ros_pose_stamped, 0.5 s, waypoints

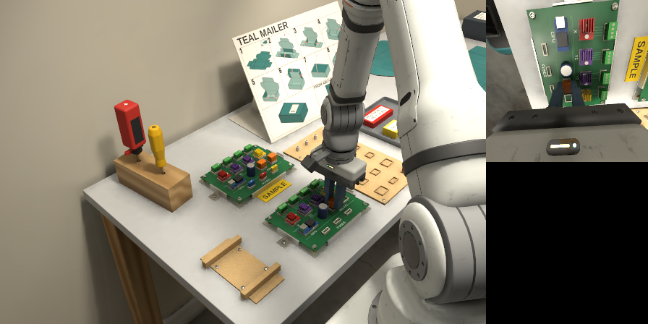R 396 -256 34, 0 0 -100, 100 0 0, 15. Base. Camera -37 409 715, 59 -55 -59, -70 -71 -4
pose: {position: {x: 0.3958, y: -0.2559, z: 0.0343}, orientation: {x: 0.706, y: 0.709, z: 0.001, w: 0.002}}
gripper: {position: 0.0147}
base: {forward: 0.0000, left: 0.0000, turn_left: 0.000}

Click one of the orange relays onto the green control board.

pose: {position: {x: 0.3960, y: -0.2559, z: 0.0281}, orientation: {x: 0.703, y: 0.711, z: 0.000, w: -0.001}}
gripper: {position: 0.0000}
